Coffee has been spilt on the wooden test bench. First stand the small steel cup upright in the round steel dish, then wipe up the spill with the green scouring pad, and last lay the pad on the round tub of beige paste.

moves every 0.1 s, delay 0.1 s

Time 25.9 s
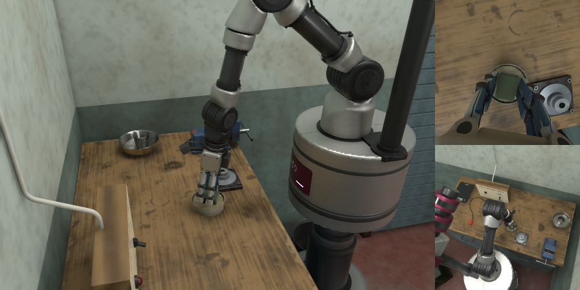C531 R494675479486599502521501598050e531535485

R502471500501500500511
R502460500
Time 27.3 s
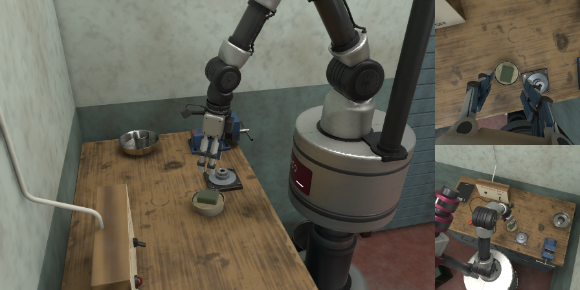C531 R496648479486599503520500598070e551518490

hold
hold
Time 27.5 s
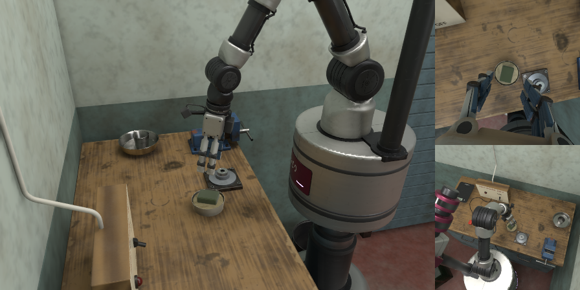C531 R496648479486599503520500598070e551518490

hold
hold
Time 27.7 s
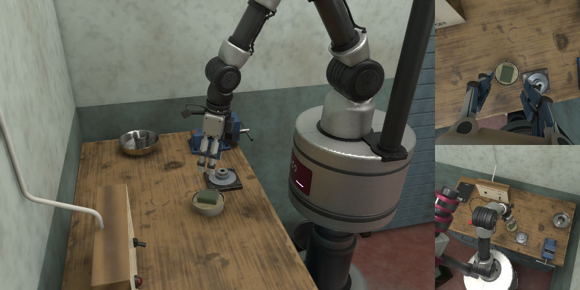C531 R496648479486599503520500598070e551518490

hold
hold
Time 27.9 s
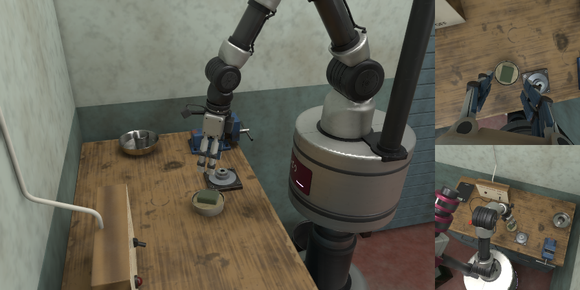C531 R496648479486599503520500598070e551518490

hold
hold
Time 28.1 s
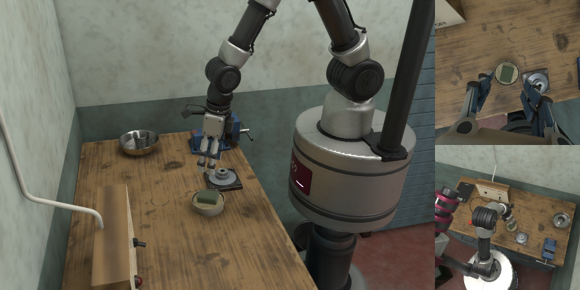C531 R496648479486599503520500598070e551518490

hold
hold
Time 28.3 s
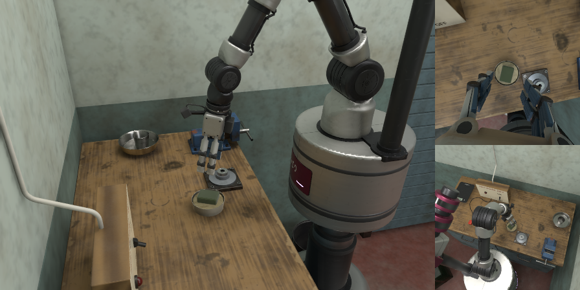C531 R496648479486599503520500598070e551518490

done
